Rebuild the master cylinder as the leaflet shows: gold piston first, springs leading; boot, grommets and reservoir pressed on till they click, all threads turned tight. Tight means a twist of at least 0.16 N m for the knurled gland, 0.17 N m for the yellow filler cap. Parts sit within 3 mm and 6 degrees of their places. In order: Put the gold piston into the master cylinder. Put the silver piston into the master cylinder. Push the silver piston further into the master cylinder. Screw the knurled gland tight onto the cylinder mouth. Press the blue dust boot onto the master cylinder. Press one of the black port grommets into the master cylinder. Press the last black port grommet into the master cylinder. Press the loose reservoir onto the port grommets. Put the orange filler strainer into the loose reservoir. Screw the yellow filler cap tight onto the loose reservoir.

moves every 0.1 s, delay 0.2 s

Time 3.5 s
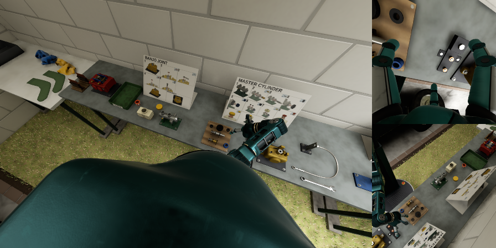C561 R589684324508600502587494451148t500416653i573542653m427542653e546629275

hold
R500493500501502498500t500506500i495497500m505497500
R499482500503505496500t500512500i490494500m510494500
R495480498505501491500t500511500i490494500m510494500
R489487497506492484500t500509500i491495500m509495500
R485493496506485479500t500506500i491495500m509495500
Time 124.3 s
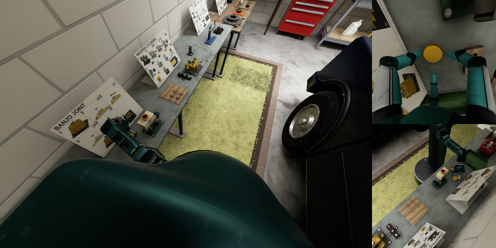C561 R402689331500600500536500407062t500461652i534520652m466520652e461631275

R500515500
R500513499500500500500
R500507499
hold
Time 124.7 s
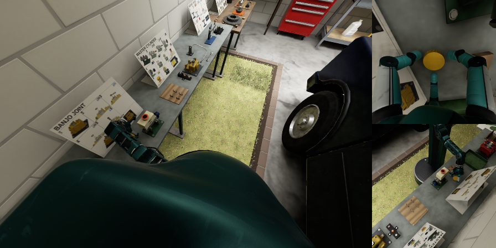C561 R403696332500600500537500407062t500461652i534520652m466520652e461630275

hold
Rt500502500i498499500m502499500
Rt500504500i496498500m504497500
hold
Rt500504500i496498500m504497500
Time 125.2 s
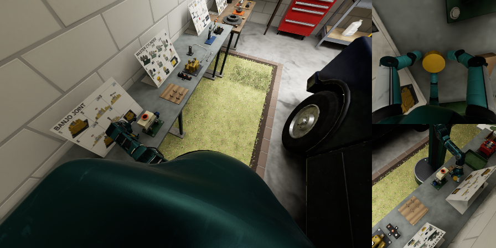C561 R402698332500600500537500407058t500463652i532519652m468519652e460630276

Rt500504500i496498500m504497500
Rt500504500i496498500m504498500
Rt500504500i496498500m504498500
Rt500499500i499500500m501500500
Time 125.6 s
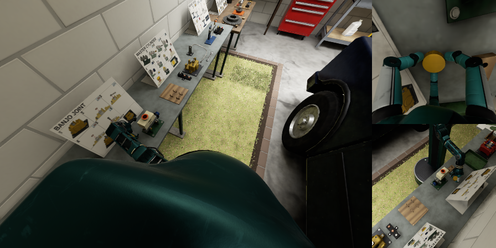C561 R402698332500600500537500407048t500468652i528516652m472516653e460630276

Rt500504499i494497498m507496498
Rt500509497i488493496m513493495
R500499500t500514495i484491493m517490492
R500490500
R500480500m516491493
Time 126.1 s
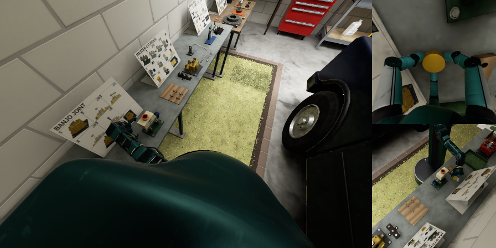C561 R402698332500600500537500407045t500469652i526515652m474515652e460630276

R500470500
R500463500
R502454501501500501500
R506446501502501502500
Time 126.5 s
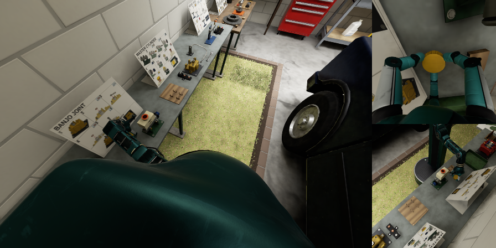C561 R402688332500600500537500407044t500469652i526515652m474515652e461630275

R517445501505503505500
R528447501509505509500
R536450502510506510500
R540452505510508510500
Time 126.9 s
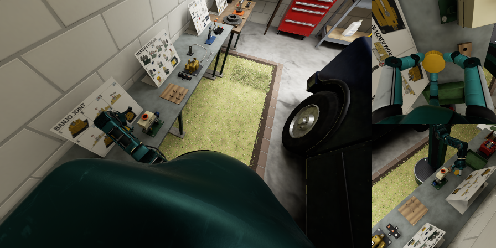C561 R407666333494600506534508406044t500469652i526515652m474515652e466634273

R541457512507509507500
R541466519503509503500
R536490525499509499500
R530514526496509496500
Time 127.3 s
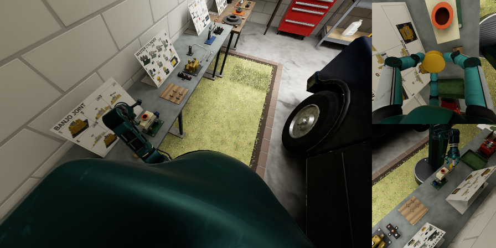C561 R421648336483596520523523405044t500469652i526515652m474515652e472637272

R521521521496507496500
R513516514497504497500
R506509507
R502503502i486491494m515490494
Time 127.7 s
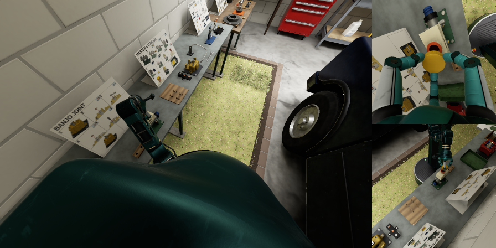C561 R435650345488598517511519402044t500469652i526515652m474515652e476637277

hold
Ri486491494m515490494
Ri486491494m515490493
R500502500i486491494m515490493
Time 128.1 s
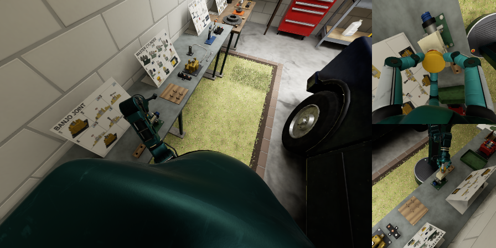C561 R436652347489598517511518402044t500469652i526515652m474515652e476637277

R500504499i486491494m515490493
R500506499501500501500i486491495m515490494
R500506499i486491495m515490494
R501506499i486491494m515490494
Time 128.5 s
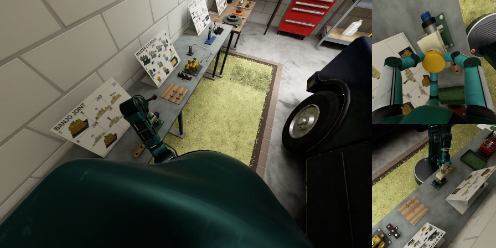C561 R436653347489598517511519402044t500469652i526515652m474515652e477637276

R500505501i486490494m515489494
R498503503i486490494m515489494
R497500504i486490494m515489493
R497500505499500500500i486490494m515489493
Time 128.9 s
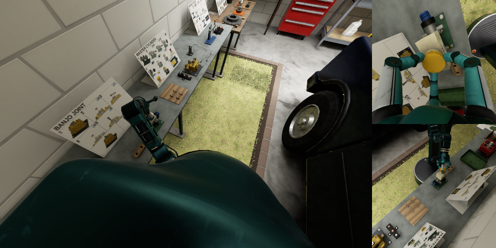C561 R435655347489598518511519402044t500469652i526515652m474515652e478638275

R497500504494500497500i486490494m515489493
R497500505491500494500i486490494m515489493
R497501505489500493500i486490494m515489494
R498502503490500494500i486490494m515489493
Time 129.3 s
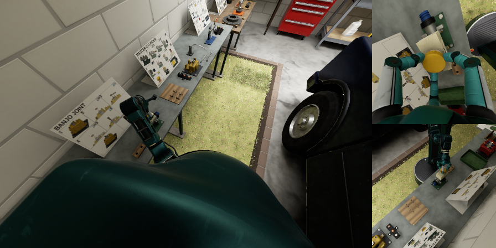C561 R434655348492599512511513401044t500469652i526515652m474515652e475636279

R499503501i486490494m515489493
R501503499499500499500i486490494m515489493
R501505498i486490494m515489494
R501505499500504500500i486490494m515489494
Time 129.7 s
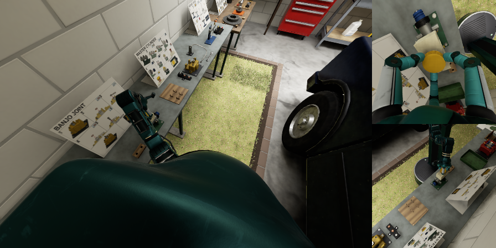C561 R435656348499600501511501401044t500469652i526515652m474515652e472631284

R500503499500514500500i486490494m514489494
R500502499500525500500i487490494m515489493
R500503499500536500500i487490494m515489493
R500502499500538500500i487490495m514489494
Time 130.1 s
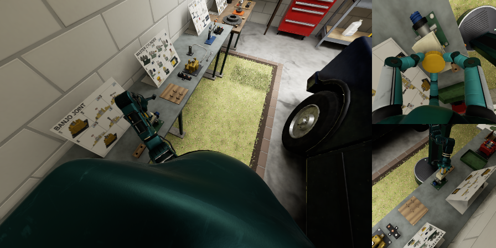C561 R435657348499600502492502400044t500469652i526515652m474515652e470631284

R500502499500525499500i487490495m514489494
Ri487490495m514489494
Ri487490495m514489494
Ri487490495m514489494
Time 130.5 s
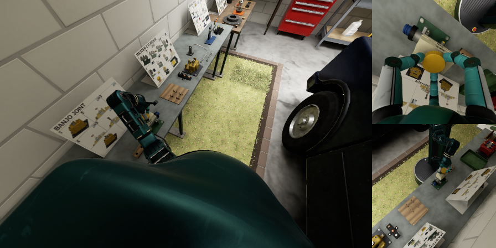C561 R435657348500600503458502409044t500469652i526515652m474515652e466628285

R500502499499499500500t500508497i491493496m509492496
R500502499499497500500t500502499i498498499m502498499
R500502498499495500500t500499500i501500500m499500500
R500502497499493500500t500499500i501501500m499501500
R500502496499493500500t500499500i502501500m499501500
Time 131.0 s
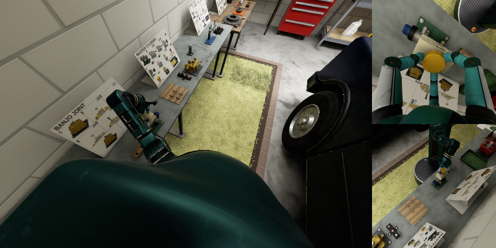C561 R435657348500600502460502408046t500468652i526515652m473515652e467628285

R499502495500493500500t500499500i502501500m498501500
R499501495500493500500t500494500i506504500m493504500
R499501495499493500500t500488500i511506501m489507500
R499501494499493500500t500485500i512507501m488507500
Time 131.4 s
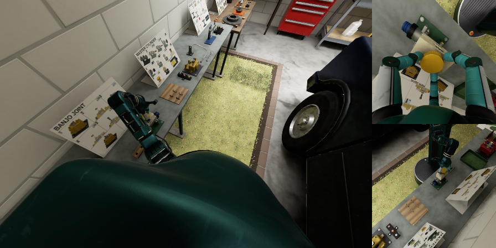C561 R435658347500600502468501405051t500464652i528516652m472516652e468629284

R499501494499493500500
R499501494500493500500t500498500
R499500493500493500500t500503500i502501500
R502500492499494500500
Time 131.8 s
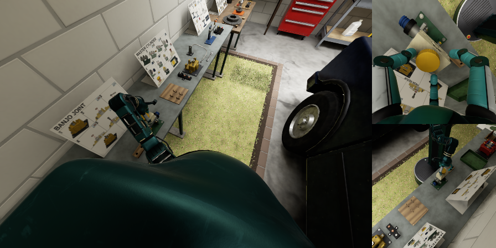C561 R434658345500600500478500402079t500449652i540523653m460523652e469631282

R510500489
R516501484t500506500
R514501477t500508500
R505500473t500510500
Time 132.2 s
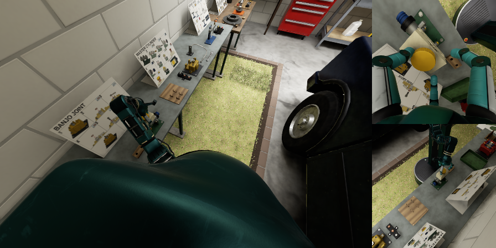C561 R437658341500600500486500401084t500445653i541524653m458524652e472634278

R491500473t500512499
R477500480t500511499
R469500492t500506499
R469501504
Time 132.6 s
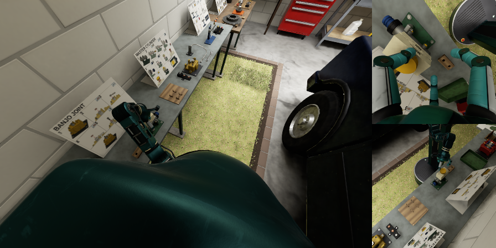C561 R438658332500600500485500401079t500452653i541524653m458524652e472637274

R476501516t500496501
R486500524t500494501
R500500526t500492501
R513500525t500490502
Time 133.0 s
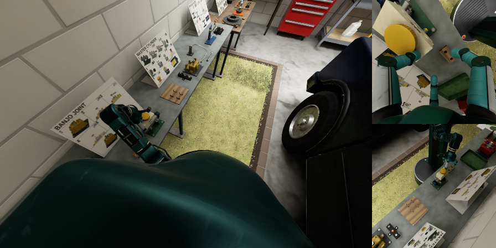C561 R427659333500600500486500401073t500461651i541524653m458524652e467632278

R523500518t500489501
R531500508t500492501
R532500496t500499500
R529500486t500504500
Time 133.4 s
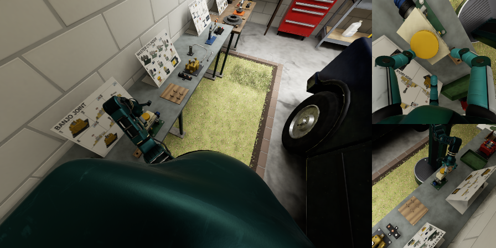C561 R432659342500600500488500401083t500447653i541524653m458524652e471632280

R522500475t500506500
R516500473t500507500
R508500483t500506499
R503500495500500499500t500502499
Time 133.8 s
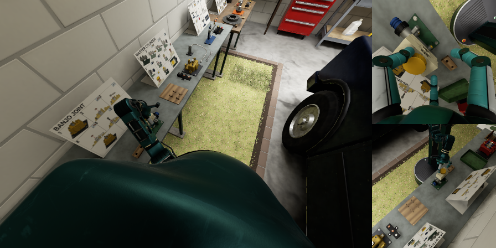C561 R441658335499600500486500401082t500449653i541524653m458524652e475637275

R501500501
hold
hold
R483500486
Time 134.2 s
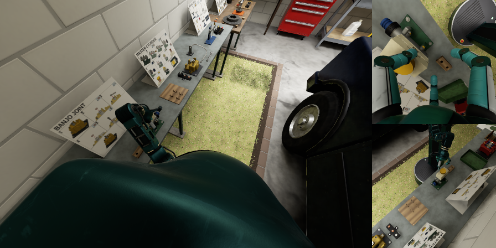C561 R443659333500600500486500401079t500452652i541524653m458524652e476638273

R466500476
R456500489
R456500512
R475500532
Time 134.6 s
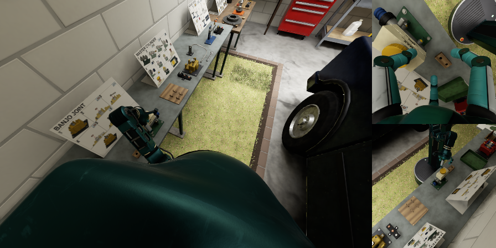C561 R436659328500600500486500401080t500452652i541524653m458524652e473638272

R498500541
R517500532
R526499516
R527499503
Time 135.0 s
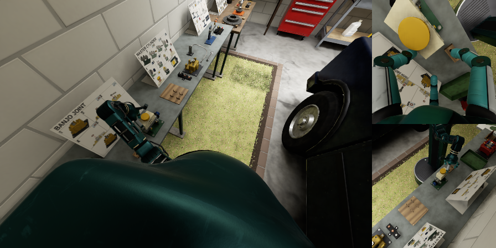C561 R425659338501600500486500401080t500452652i541524653m458524652e465630279

R526500496t500503500
R524500490t500506500
R521500485t500508500
R518500478t500510500
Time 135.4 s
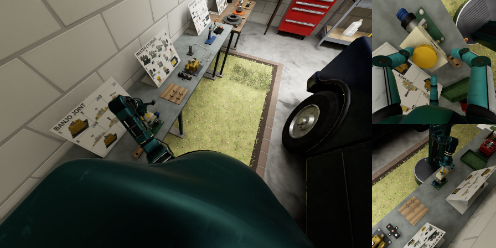C561 R435659342500600500487500401084t500446652i541524653m458524652e471633280

R511500471t500510500
R492500467t500507500
R471500470t500499500
R457500490t500496500
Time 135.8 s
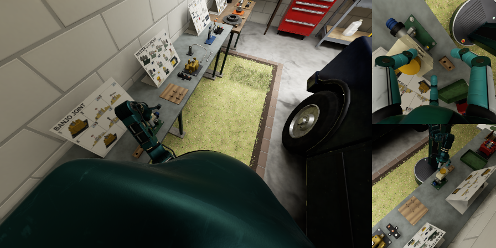C561 R441658334500600501486501401078t500454653i541524653m458524652e475637274

R456500514
R475500533
R498500541
R517500531
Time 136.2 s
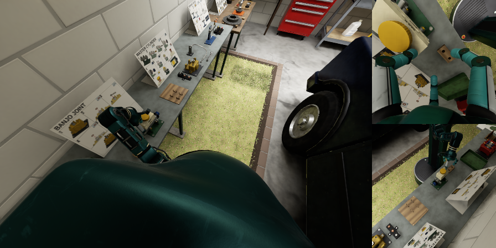C561 R427658330500600501486501401079t500453653i541524653m458524652e467634275

R526499516
R528499503
R529500497
R529501490
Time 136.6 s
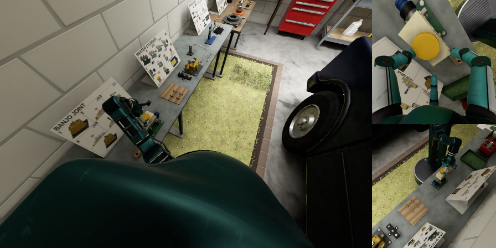C561 R429658341499600500487500401080t500451653i541524653m458524652e467631280

R526500487t500508499
R521500494t500510499
R515500504t500509499
R508500506t500502500
